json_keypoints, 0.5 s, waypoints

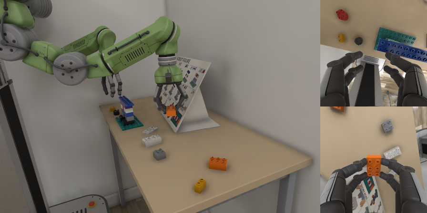R 482 -308 129, 1 0 -100, -93 38 -1, 25, tips 19 -19 145, 18 21 145, -18 20 146, -18 -21 146. L 344 48 137, 0 0 -100, 23 -97 -1, 50, tips 18 33 147, 18 -33 147, -18 -33 147, -18 33 146. Base. Camera 199 -948 363, 34 89 -31, 92 -38 -8
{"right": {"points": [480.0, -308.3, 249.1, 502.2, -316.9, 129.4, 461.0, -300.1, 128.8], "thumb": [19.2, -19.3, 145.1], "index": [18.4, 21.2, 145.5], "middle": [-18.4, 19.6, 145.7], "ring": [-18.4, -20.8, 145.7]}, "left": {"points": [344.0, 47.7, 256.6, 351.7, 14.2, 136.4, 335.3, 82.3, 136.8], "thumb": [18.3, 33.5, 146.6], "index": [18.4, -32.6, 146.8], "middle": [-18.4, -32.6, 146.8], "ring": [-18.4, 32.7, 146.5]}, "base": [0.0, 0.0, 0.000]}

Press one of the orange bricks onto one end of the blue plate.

{"right": {"points": [427.7, -157.2, 272.6, 436.4, -169.3, 152.7, 418.3, -145.9, 152.6], "thumb": [18.5, 12.3, 127.3], "index": [18.4, -24.1, 117.4], "middle": [-18.4, -26.1, 115.7], "ring": [-18.4, 25.5, 115.9]}, "left": {"points": [317.6, 103.2, 252.4, 310.7, 68.9, 132.3, 325.4, 138.0, 132.5], "thumb": [18.3, 34.2, 146.0], "index": [18.4, -33.0, 146.9], "middle": [-18.4, -33.0, 146.9], "ring": [-18.4, 32.6, 146.8]}}
